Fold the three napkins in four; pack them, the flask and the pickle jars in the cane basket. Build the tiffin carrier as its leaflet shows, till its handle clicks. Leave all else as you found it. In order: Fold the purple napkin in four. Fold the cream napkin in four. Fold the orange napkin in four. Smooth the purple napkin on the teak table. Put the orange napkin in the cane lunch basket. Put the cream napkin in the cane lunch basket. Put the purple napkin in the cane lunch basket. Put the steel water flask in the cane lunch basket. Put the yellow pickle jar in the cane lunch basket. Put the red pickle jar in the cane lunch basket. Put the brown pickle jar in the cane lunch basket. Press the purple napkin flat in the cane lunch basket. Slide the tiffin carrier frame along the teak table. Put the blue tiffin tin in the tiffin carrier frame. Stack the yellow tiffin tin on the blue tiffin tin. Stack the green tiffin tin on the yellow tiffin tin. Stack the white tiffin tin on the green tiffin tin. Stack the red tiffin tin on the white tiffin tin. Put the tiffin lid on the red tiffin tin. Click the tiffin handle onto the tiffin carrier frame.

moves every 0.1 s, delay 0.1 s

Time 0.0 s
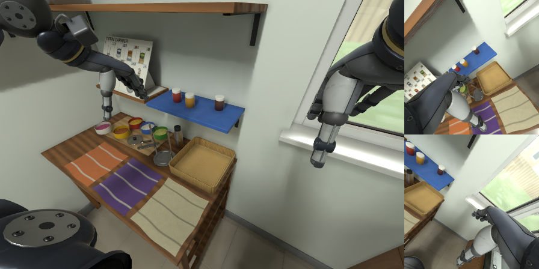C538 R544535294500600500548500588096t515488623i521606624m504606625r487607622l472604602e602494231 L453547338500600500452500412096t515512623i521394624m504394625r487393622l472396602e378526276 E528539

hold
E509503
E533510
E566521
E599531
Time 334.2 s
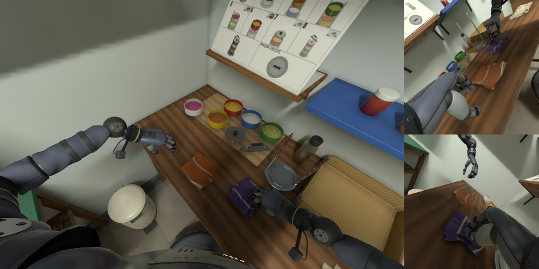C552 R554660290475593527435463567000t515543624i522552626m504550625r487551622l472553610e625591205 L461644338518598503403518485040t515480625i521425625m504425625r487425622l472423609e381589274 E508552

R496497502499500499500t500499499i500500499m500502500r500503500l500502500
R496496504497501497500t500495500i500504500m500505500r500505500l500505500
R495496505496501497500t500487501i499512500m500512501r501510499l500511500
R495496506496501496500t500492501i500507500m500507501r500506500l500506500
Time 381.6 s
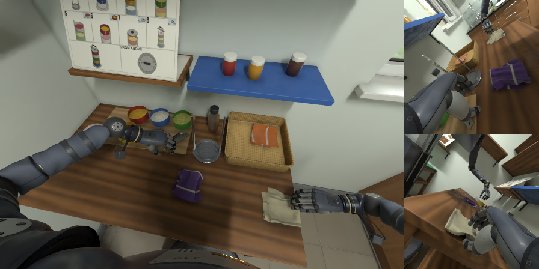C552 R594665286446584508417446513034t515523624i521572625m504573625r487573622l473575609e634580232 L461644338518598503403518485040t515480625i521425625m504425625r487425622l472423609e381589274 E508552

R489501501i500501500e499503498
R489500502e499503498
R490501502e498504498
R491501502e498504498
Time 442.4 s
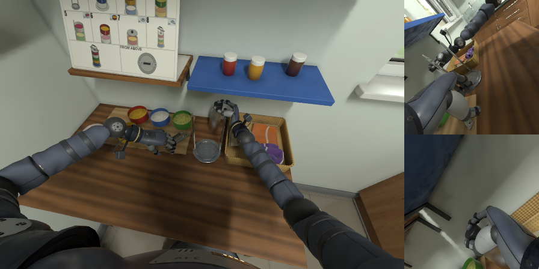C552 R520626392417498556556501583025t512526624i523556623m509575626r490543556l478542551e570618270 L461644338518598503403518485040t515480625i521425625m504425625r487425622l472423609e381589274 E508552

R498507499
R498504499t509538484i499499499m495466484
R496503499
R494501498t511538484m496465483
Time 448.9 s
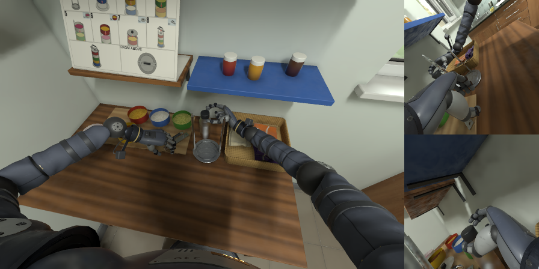C552 R510631382401515507502469595061t515509624i524585625m507586625r490540563l478540556e577599289 L461644338518598503403518485040t515480625i521425625m504425625r487425622l472423609e381589274 E508552

R502504500496501499500i500508500
R501505500493502498500l500500501
R501506500490503498500
R502506500489503497500l501500501
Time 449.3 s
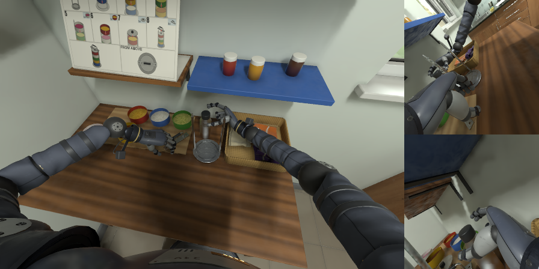C552 R510633382402517508504477597085t515496624i524596625m507597625r490540566l478540558e580598288 L461644338518598503403518485040t515480625i521425625m504425625r487425622l472423609e381589274 E508552

R502506500488503497500
R502507501488503497500l501499501
R501506501489503497500
R501504500491502498500
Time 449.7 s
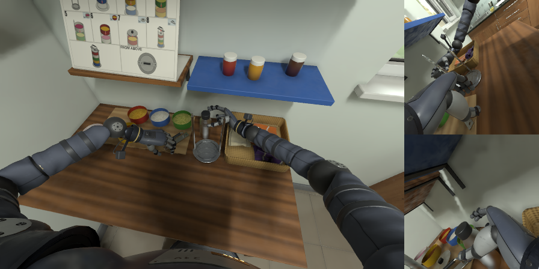C552 R511636383403522509508494600086t515496624i524596625m507597625r490540566l479539559e585595289 L461644338518598503403518485040t515480625i521425625m504425625r487425622l472423609e381589274 E508552

R500503500495501499500
R500501500
hold
hold
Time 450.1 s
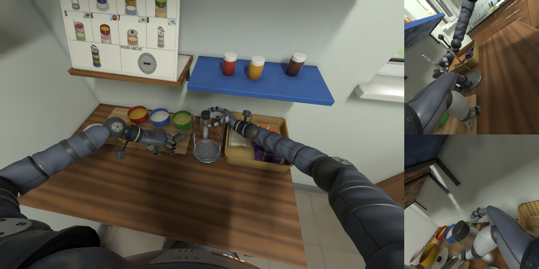C552 R511637383403524509509500600086t515496624i524596625m507597625r490540566l479539560e586594289 L461644338518598503403518485040t515480625i521425625m504425625r487425622l472423609e381589274 E508552

R499502500500500498500
R498504501500500497500t500501500i500499500m500499500
R497504501500500496500
R497505500500500496500
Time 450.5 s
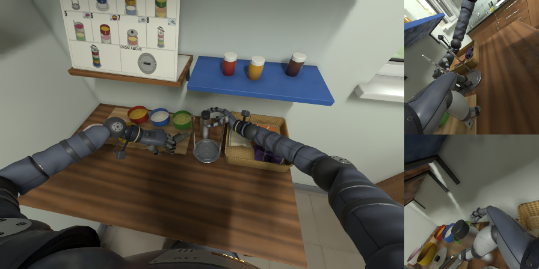C552 R510639383404528509509500600084t515497624i524596625m507596625r490540566l479539560e585593290 L461644338518598503403518485040t515480625i521425625m504425625r487425622l472423609e381589274 E508552

R497506500500500496500t500501500
R497506501499500495500i500499500m500499500
R497507501499500495500
R496508501500500496500
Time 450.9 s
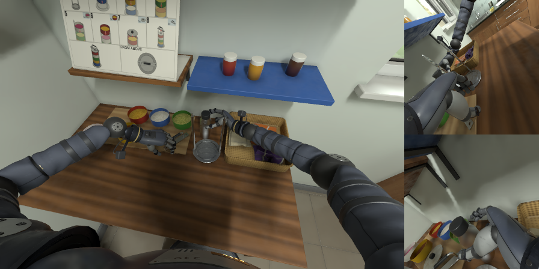C552 R509642383407535509509500600082t515498624i524595625m506596625r490540566l479539560e584592291 L461644338518598503403518485040t515480625i521425625m504425625r487425622l472423609e381589274 E508552

R495510500
R495511500500501500500
R496510500
R497508500
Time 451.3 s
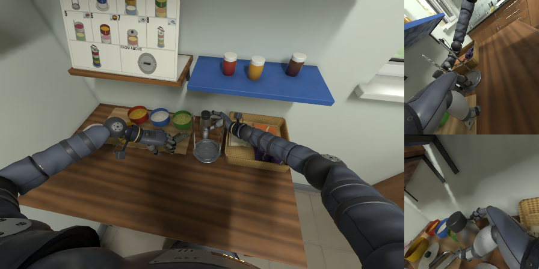C552 R507646383407536509510500599082t515498624i524595625m506595625r490540566l479539560e580595291 L461644338518598503403518485040t515480625i521425625m504425625r487425622l472423609e381589274 E508552

hold
R499501500
hold
Rt500505500i500494500m500494500
hold
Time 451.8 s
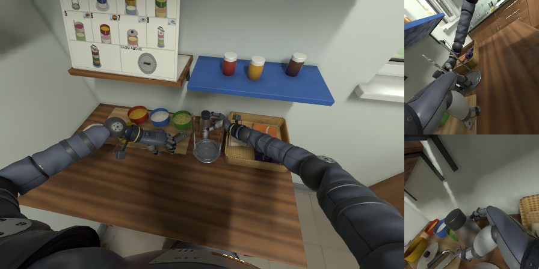C552 R506647383407536509510500599080t515499625i524594625m506594625r490540566l479539560e579595291 L461644338518598503403518485040t515480625i521425625m504425625r487425622l472423609e381589274 E508552

Ri500494500
Rt500504500i500494500m500495500
Rt500504500i500494500m500495500
Rt500504500i500494500m500495500
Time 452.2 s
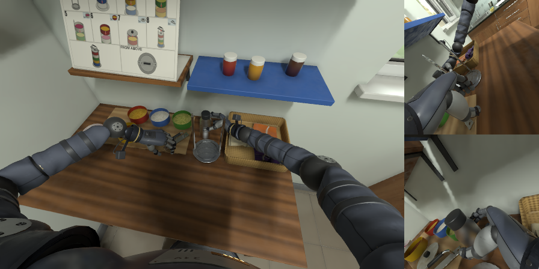C552 R506647383407536509510500599066t515505625i524585625m506587625r490540566l479539560e579595291 L461644338518598503403518485040t515480625i521425625m504425625r487425622l472423609e381589274 E508552

Rt500504500i500494500m500495500
Rt500504500i500495500m500495500
Rt500504500i500495500m500495500
Rt500504500i500495500m500495500
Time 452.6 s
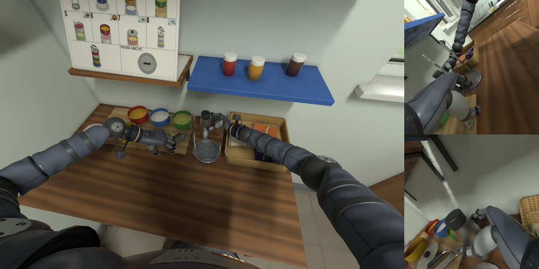C552 R507647383407536509510500599056t515509625i524579625m506581625r490540566l479539560e579595291 L461644338518598503403518485040t515480625i521425625m504425625r487425622l472423609e381589274 E508552

Rt500504500i500501500m500495500
Rt500501500i500500501m500500501
Rt500516498i499492499m500494498r500500499l500500499
Rt502533494i499483497m499486496r500500497l500500497
Rt503543488i498478495m499479493
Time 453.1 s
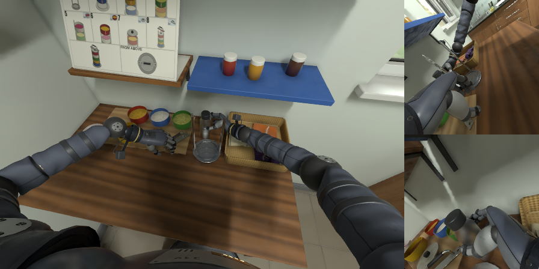C552 R506647383407536509510500599053t515511624i524578626m506579625r490540565l479539559e579595291 L461644338518598503403518485040t515480625i521425625m504425625r487425622l472423609e381589274 E508552

Rr500500497
R501500500t504544487i498477495m500478494r500500497l501501497
hold
Rr500500497
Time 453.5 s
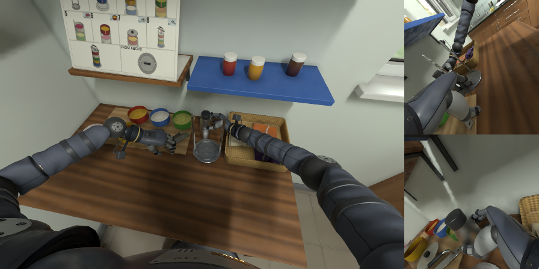C552 R507647383407536509510500599051t515513624i524578625m507578625r490540561l479540555e579595291 L461644338518598503403518485040t515480625i521425625m504425625r487425622l472423609e381589274 E508552

Rm499478493r500500497l500500498
hold
Rr500501498l500500498
hold
hold
Rr499501499l500501499
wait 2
Rr500501499l500501499
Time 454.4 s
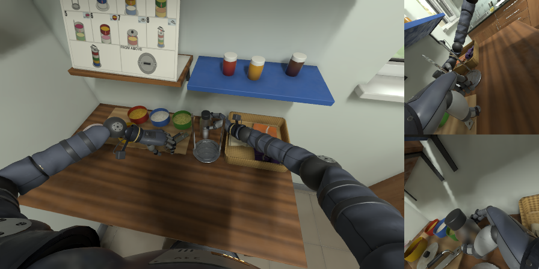C552 R507647383407536509510500599051t515513625i524578625m507578625r490542556l478541551e579595291 L461644338518598503403518485040t515480625i521425625m504425625r487425622l472423609e381589274 E508552

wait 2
R501495500
R501491501
R501486501
R500484501
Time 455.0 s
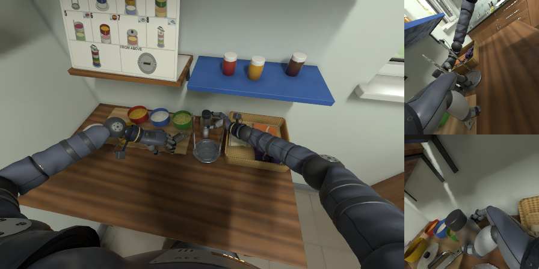C552 R507645383407536509510500599051t514512624i524577625m507579625r490542556l478542551e581594291 L461644338518598503403518485040t515480625i521425625m504425625r487425622l472423609e381589274 E508552

R503483501500501501500
R506483502501502501500
R507484502501502501500
R507484503500503502500t507544487r500501499
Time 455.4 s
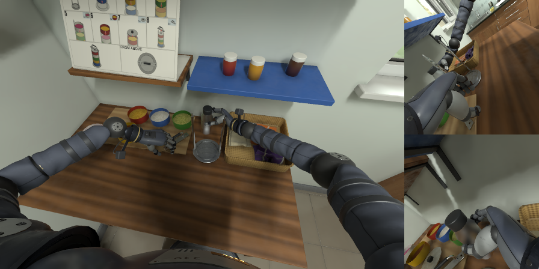C552 R509638385407535512513500599051t514512624i524577625m507579625r490542556l478542551e586591291 L461644338518598503403518485040t515480625i521425625m504425625r487425622l472423609e381589274 E508552

R507484503500503502500
R509485502500503502500
R511487502501504502500
R512489503501505502500
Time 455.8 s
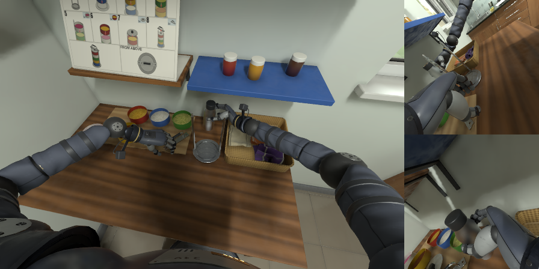C552 R513632386407532517518500598051t515512625i524577625m507578625r490543555l478542551e590591289 L461644338518598503403518485040t515480625i521425625m504425625r487425622l472423609e381589274 E508552

R512491503500506501500
R512491502500505501500
R512492501501505501500
R511492502501505502500
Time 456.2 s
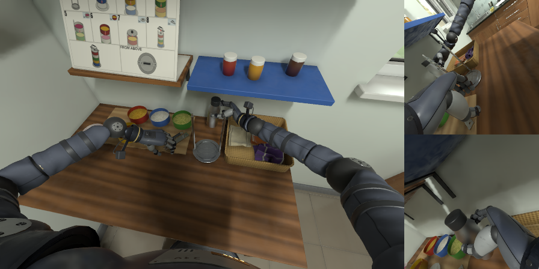C552 R518629388408531525526500597051t515512625i524577625m507578625r490543555l478542551e594592286 L461644338518598503403518485040t515480625i521425625m504425625r487425622l472423609e381589274 E508552

R509493502500504501500
R507493501500503501500
R504496500
hold
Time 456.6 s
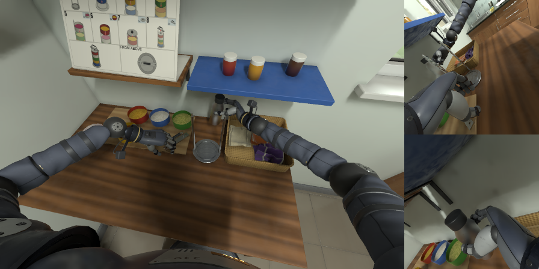C552 R521627389409530529530500595051t515512625i524577625m507578625r490543555l478542551e595594284 L461644338518598503403518485040t515480625i521425625m504425625r487425622l472423609e381589274 E508552

hold
Rt507544487
hold
R500498499
